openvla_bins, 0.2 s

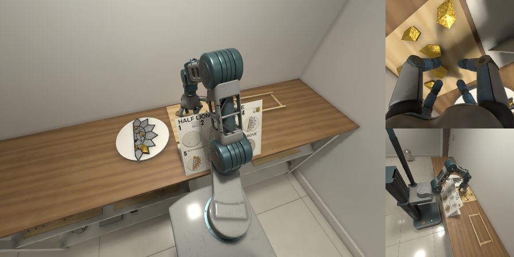R -13 -75 887, 0 61 79, -86 41 -32, 57, tips 0 -39 157, 38 0 157, 0 37 157, -38 0 157. Base. Camera 741, 0 -62 -79

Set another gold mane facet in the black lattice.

151 114 140 128 129 129 91 128 128 128 128 128 128 128 128 128 128 128 128 128 128 128
